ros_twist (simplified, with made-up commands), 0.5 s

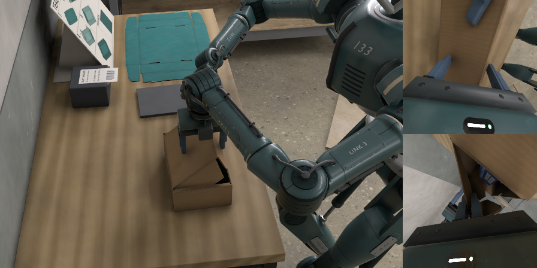R 487 -23 127, 30 91 -29, -63 -4 -78, 8. L 477 64 127, -1 -20 -98, -100 -3 2, 83. Base. Camera 586 1024 970, -8 -76 -64, -99 12 -2

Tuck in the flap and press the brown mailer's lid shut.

right_twist: {linear: {x: -0.003, y: -0.009, z: -0.006}, angular: {x: 0.00, y: 0.00, z: 0.01}}
right_gripper: {position: 0.037}
left_twist: {linear: {x: -0.005, y: 0.000, z: -0.002}, angular: {x: -0.01, y: 0.00, z: 0.00}}
left_gripper: {position: 0.074}
cmd_vel: {linear: {x: 0.000, y: 0.000}, angular: {z: 0.000}}
